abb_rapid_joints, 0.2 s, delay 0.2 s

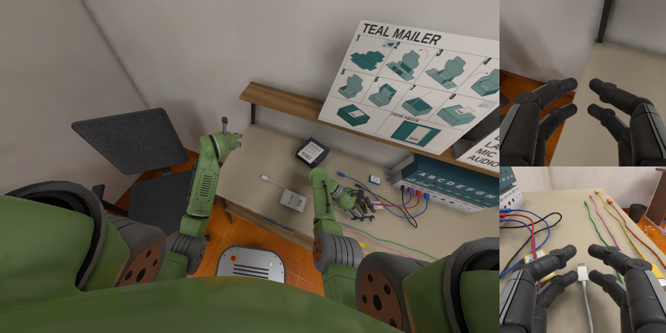R joints 5 -26 76 25 70 126 -23, 353 -444 51, -36 -87 -34, -92 38 0, 13, tips 18 -15 147, 18 14 147, -18 15 146, -18 -14 146. L joints -7 -28 59 89 151 85 -109, 585 157 161, 74 -2 -67, -2 -100 1, 13, tips 18 15 146, 18 -14 147, -18 -14 147, -18 14 147. Torso joints 701. Base. Camera 100 9 733, 52 7 -85, 13 -99 0
T_ROB_R: MoveAbsJ [4.5,-25.7,75.5,24.5,70.3,125.7,-23.0], vmax, fine, tool0;
T_ROB_R: g_MoveTo 13.0;
T_ROB_R: Set_thumb [18.4,-14.6,146.9];
T_ROB_R: Set_index [18.4,14.4,146.8];
T_ROB_R: Set_middle [-18.4,15.0,146.3];
T_ROB_R: Set_ring [-18.4,-14.1,146.3];
T_ROB_L: MoveAbsJ [-6.5,-28.5,58.5,89.4,151.4,84.9,-109.4], vmax, fine, tool0;
T_ROB_L: g_MoveTo 13.2;
T_ROB_L: Set_thumb [18.4,14.7,146.5];
T_ROB_L: Set_index [18.4,-14.5,146.6];
T_ROB_L: Set_middle [-18.4,-14.5,146.6];
T_ROB_L: Set_ring [-18.4,14.5,146.6];
Set_torso [701.0];
Set_base [0.0,0.0,0.0];

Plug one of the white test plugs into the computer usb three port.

T_ROB_R: MoveAbsJ [4.7,-22.9,70.5,24.2,72.6,123.1,-19.0], vmax, fine, tool0;
T_ROB_R: g_MoveTo 12.8;
T_ROB_R: Set_thumb [18.4,-15.0,146.5];
T_ROB_R: Set_index [18.4,14.0,146.8];
T_ROB_R: Set_middle [-18.4,15.1,146.3];
T_ROB_L: g_MoveTo 12.9;
T_ROB_L: Set_thumb [18.4,14.8,147.0];
T_ROB_L: Set_index [18.4,-14.8,146.7];
T_ROB_L: Set_middle [-18.4,-14.7,146.7];
T_ROB_L: Set_ring [-18.4,14.8,146.7];
Set_base [-0.1,0.0,0.0];
